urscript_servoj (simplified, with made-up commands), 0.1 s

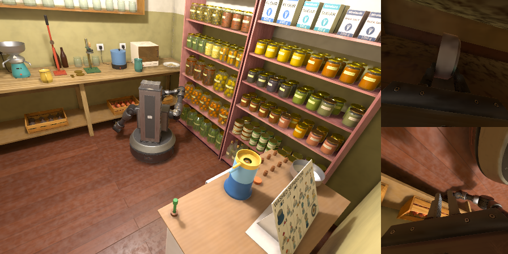R joints 113 8 -94 121 -55 2 114, 392 76 374, 8 46 -88, -99 -6 -12, 16. L joints 2 34 -12 65 35 -9 -135, 538 674 51, 78 61 -14, 62 -79 0, 40. Torso joints 33. Base. Camera -1937 -368 1685, 83 -3 -55, 3 -99 11
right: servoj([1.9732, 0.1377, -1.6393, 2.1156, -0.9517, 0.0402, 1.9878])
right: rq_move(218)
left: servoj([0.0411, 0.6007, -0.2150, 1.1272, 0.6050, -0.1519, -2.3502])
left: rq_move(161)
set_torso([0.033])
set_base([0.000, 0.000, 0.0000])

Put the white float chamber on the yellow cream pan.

right: servoj([1.9741, 0.1376, -1.6389, 2.1166, -0.9519, 0.0397, 1.9887])
left: servoj([0.0415, 0.6005, -0.2149, 1.1269, 0.6060, -0.1505, -2.3504])
left: rq_move(179)
set_base([-0.005, 0.000, -0.0025])
